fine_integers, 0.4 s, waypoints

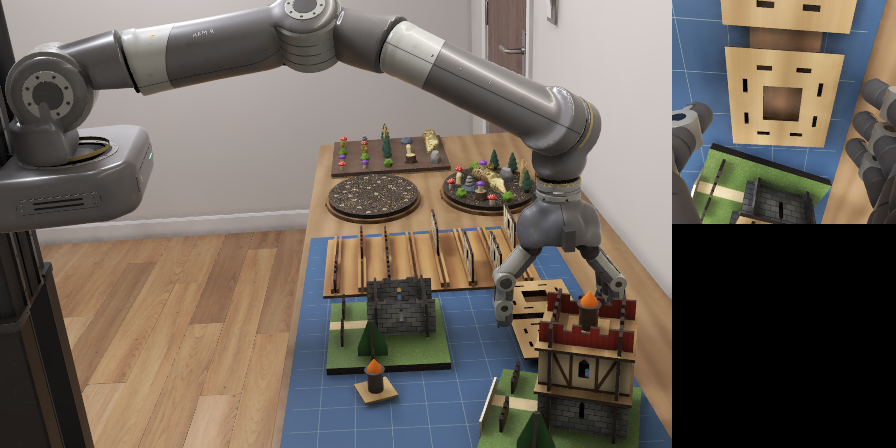R 752 -228 70, 1 0 -100, 99 -13 1, 126, tips 0 -76 176, 30 73 178, 0 73 178, -30 73 178. Base. Camera 357 -1173 624, 8 92 -37, 99 -12 -8
75230,-22767,6958,23568,20641,119,12564,0,-7561,17598,3034,7318,17796,0,7332,17823,-3034,7336,17811,0,0,0

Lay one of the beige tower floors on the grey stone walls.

75188,-22838,6167,23694,20523,163,12570,0,-7401,17598,3034,7171,17792,0,7190,17823,-3034,7195,17811,-2,0,1
